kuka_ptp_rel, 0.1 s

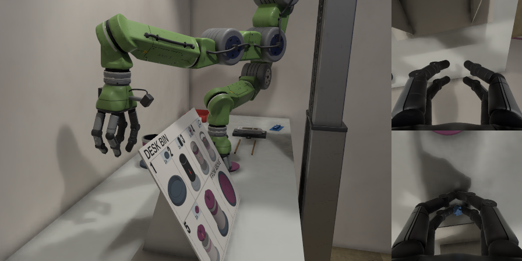R joints -72 27 0 60 150 100 51, 235 279 16, 1 5 -100, -99 17 0, 0, tips 18 -7 144, 18 5 143, -18 17 146, -18 -15 147. L joints 52 15 61 25 140 123 -16, 416 610 211, 6 -1 -100, 21 98 0, 26, tips 19 21 146, 18 -21 147, -18 -21 147, -18 21 146. Torso joints 843. Base. Camera 61 1347 465, 21 -94 -26, -97 -22 2

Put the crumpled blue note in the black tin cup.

R: PTP_REL {A1 0.53, A2 -1.14, A3 1.40, A4 2.03, A5 -1.40, A6 3.11, A7 -1.94}
L: PTP_REL {A1 -0.02, A2 -0.05, A3 0.06, A4 0.02, A5 -0.03, A6 0.03, A7 0.00}
L: GRIP(26.4)
